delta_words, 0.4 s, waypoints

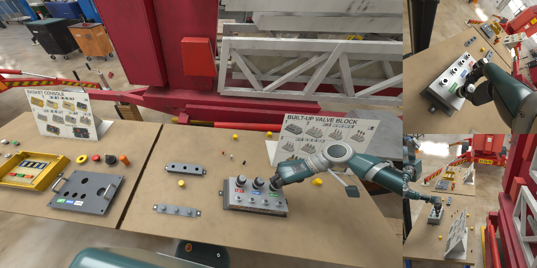R 324 552 206, -1 100 1, -100 -1 -5, 13, tips 12 32 124, 23 52 123, 7 66 126, -10 43 56, -22 42 51. Base. Camera 696, 0 75 66, 100 0 0

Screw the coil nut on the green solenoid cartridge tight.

R up 1 away 3 cw 8 close 13t507528489i498495498m499480491r501500500l500500500 B500500500
